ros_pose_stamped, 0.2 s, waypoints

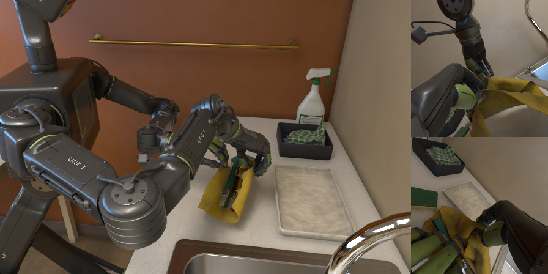R 540 -142 1039, 9 8 -99, 99 13 10, 0, tips 16 45 122, 22 58 125, 4 55 124, -12 52 122, -27 55 109. L 462 -117 1035, 73 -30 -61, -56 23 -79, 0, tips 16 -45 122, 22 -58 125, 4 -54 124, -13 -52 122, -27 -53 109. Base. Camera 341 -809 1483, 10 88 -46, 99 -11 0
right_pose: {position: {x: 0.5400, y: -0.1420, z: 1.0395}, orientation: {x: 0.657, y: 0.752, z: 0.061, w: 0.007}}
right_gripper: {position: 0.0000}
right_thumb: {thumb_x: 0.0163, thumb_y: 0.0455, thumb_z: 0.1218}
right_index: {index_x: 0.0216, index_y: 0.0578, index_z: 0.1254}
right_middle: {middle_x: 0.0042, middle_y: 0.0550, middle_z: 0.1239}
right_ring: {ring_x: -0.0124, ring_y: 0.0523, ring_z: 0.1218}
right_little: {little_x: -0.0271, little_y: 0.0545, little_z: 0.1091}
left_pose: {position: {x: 0.4624, y: -0.1170, z: 1.0353}, orientation: {x: -0.500, y: 0.745, z: -0.367, w: 0.246}}
left_gripper: {position: 0.0000}
left_thumb: {thumb_x: 0.0165, thumb_y: -0.0455, thumb_z: 0.1216}
left_index: {index_x: 0.0220, index_y: -0.0576, index_z: 0.1254}
left_middle: {middle_x: 0.0040, middle_y: -0.0544, middle_z: 0.1238}
left_ring: {ring_x: -0.0127, ring_y: -0.0518, ring_z: 0.1219}
left_little: {little_x: -0.0273, little_y: -0.0534, little_z: 0.1092}
base: {forward: 0.0000, left: 0.0000, turn_left: 0.000}

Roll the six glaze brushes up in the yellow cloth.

right_pose: {position: {x: 0.5264, y: -0.1391, z: 1.0368}, orientation: {x: 0.657, y: 0.752, z: 0.060, w: 0.006}}
right_gripper: {position: 0.0002}
right_thumb: {thumb_x: 0.0180, thumb_y: 0.0625, thumb_z: 0.1133}
right_index: {index_x: 0.0201, index_y: 0.0445, index_z: 0.1200}
right_middle: {middle_x: 0.0040, middle_y: 0.0525, middle_z: 0.1223}
right_ring: {ring_x: -0.0124, ring_y: 0.0527, ring_z: 0.1218}
right_little: {little_x: -0.0270, little_y: 0.0545, little_z: 0.1091}
left_pose: {position: {x: 0.4485, y: -0.1138, z: 1.0320}, orientation: {x: -0.500, y: 0.745, z: -0.367, w: 0.246}}
left_thumb: {thumb_x: 0.0172, thumb_y: -0.0594, thumb_z: 0.1150}
left_index: {index_x: 0.0198, index_y: -0.0463, index_z: 0.1209}
left_middle: {middle_x: 0.0045, middle_y: -0.0515, middle_z: 0.1226}
